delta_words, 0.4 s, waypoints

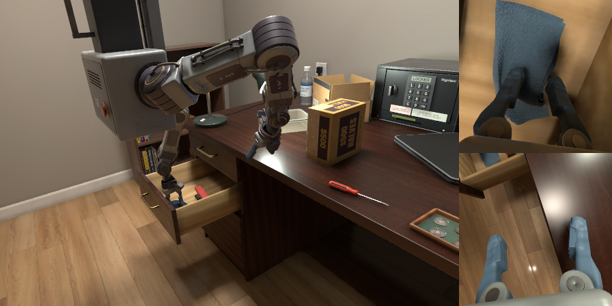R 76 399 884, -24 87 44, 88 0 48, 72. L -286 735 1127, 24 96 -15, -83 12 -55, 26. Base. Camera 1194, -3 40 91, 100 7 0

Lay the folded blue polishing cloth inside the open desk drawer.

R right 0 L left 10 up 150 near 12 tipaway 15 ccw 2 tipleft 4 B500500500
